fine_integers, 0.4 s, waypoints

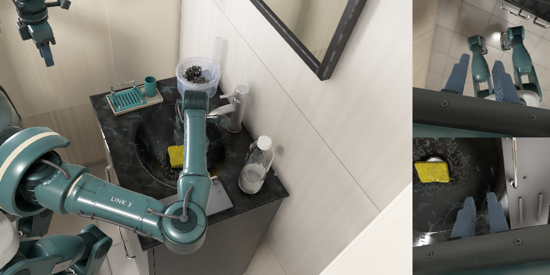R 381 -384 929, 0 0 -100, -55 -83 0, 18. L 330 60 1082, 0 0 -100, -43 -90 0, 34. Base. Camera -149 -677 1758, 57 27 -78, 52 -85 9
38062,-38415,92865,-30057,9029,71,1849,33016,5976,108151,-30621,6862,43,3378,0,0,0

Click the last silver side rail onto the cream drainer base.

35708,-43875,90471,-30074,9182,148,1849,33080,5981,108181,-30739,6870,-68,3378,-1,-3,2
